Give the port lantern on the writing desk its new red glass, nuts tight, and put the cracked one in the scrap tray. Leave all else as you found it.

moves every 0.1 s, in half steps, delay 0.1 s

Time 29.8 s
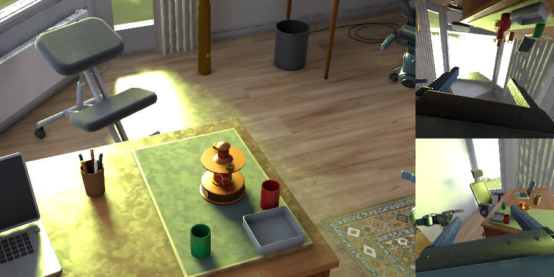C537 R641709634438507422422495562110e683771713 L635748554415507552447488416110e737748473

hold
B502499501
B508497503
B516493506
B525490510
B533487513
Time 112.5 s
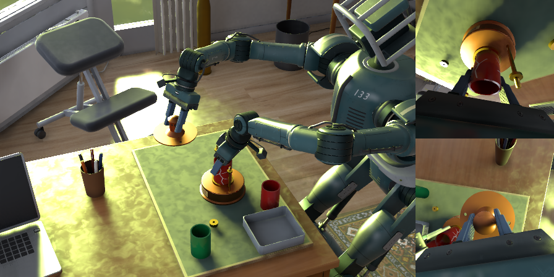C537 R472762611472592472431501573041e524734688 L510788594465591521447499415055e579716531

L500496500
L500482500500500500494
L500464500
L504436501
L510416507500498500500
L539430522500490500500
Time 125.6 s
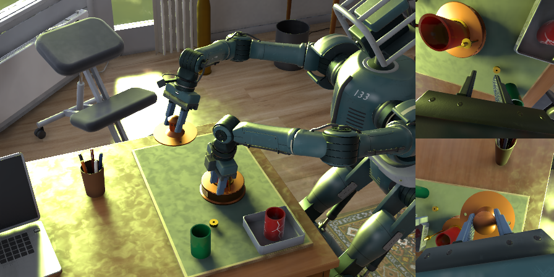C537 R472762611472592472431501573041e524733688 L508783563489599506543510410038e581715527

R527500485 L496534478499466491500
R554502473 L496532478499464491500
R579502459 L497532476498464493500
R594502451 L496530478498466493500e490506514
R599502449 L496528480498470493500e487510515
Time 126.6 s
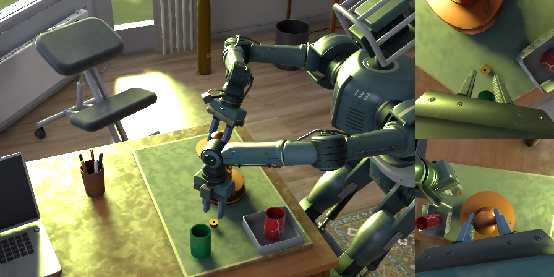C537 R507764592472592472431501573041e523733680 L507797553500600499583500445038e576722532

R507510496 L500502500500500500500
R500504500 L500500500
hold
hold
R500500500
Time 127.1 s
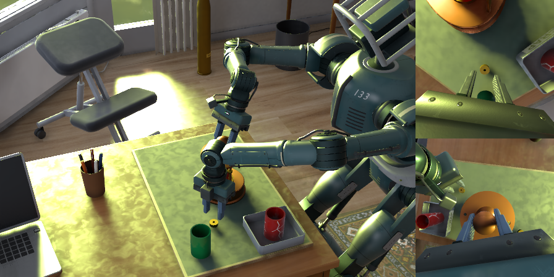C537 R509766591472592472431501573041e523734679 L507797553500600499584499445038e576722532

hold
hold
R500506500 L500510500
R500514500 L500524500
R500520500 L500536500
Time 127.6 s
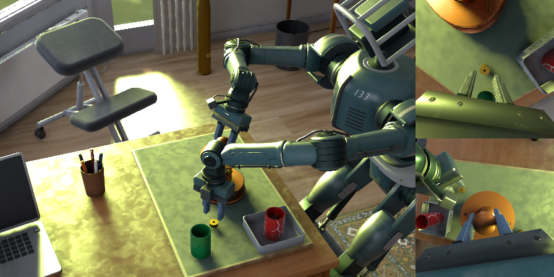C537 R509768591472592472431501573041e523735679 L507799553500600499584499445038e576722532

R500520500 L502540501501500498500
R502514501 L501536502
R502508501 L499528502498500499500
R500504500 L500514500
hold
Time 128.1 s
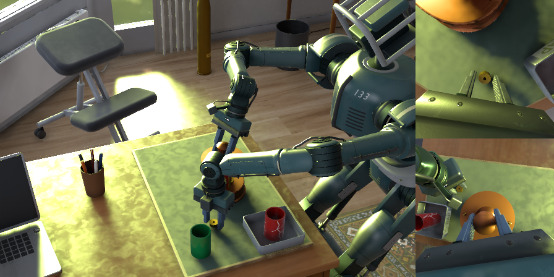C537 R510772591472592472431501573041e523737679 L507808553501600498584498445038e574728533

hold
L500500500500500500481
hold
hold
hold
hold
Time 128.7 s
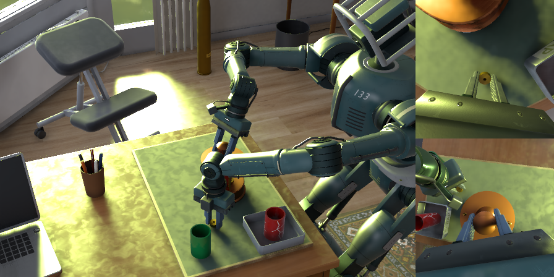C537 R509772591472592472431501573041e523737679 L507808553501600498584498445025e574728533

hold
L500500500500500500492
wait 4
R500502500500500500519
hold
hold
hold
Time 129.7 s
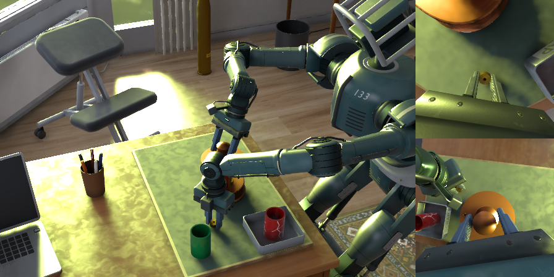C537 R509772591472592472431501573059e523737679 L507808553501600498584498445025e574728533

hold
hold
R503488503
R508470507
R510452516502494501500
R511440526506486502500
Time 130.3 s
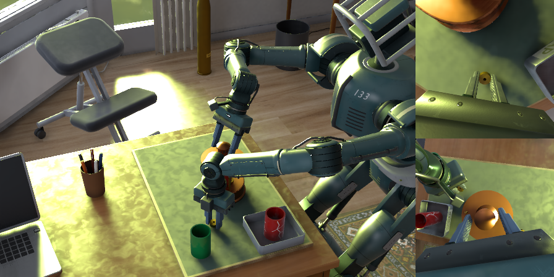C537 R511768592472592472431501572060e523736680 L507808553501600498584498445025e574728533

R509444532511478503500 L499488502
R503462532514472502500 L501468502500498500500
R498482533514468502500 L503452509500488500500
R498496533514466502500 L508448521502474501500
R499508529514466502500 L512446529500466500500
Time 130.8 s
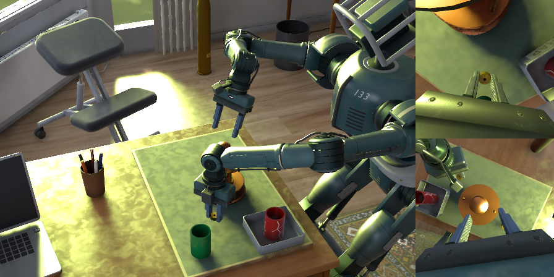C537 R512757601476594476415492553060e523729684 L507800555501600499587499451025e575724533

R498522527514466502500 L514444529500464500500
R498532527514466502478 L513446531500464500500
R498534527514466502500 L512448529501464498500
R500534527513466500500 L512448531501464498500
R500536527513464500500 L512448531500462500500
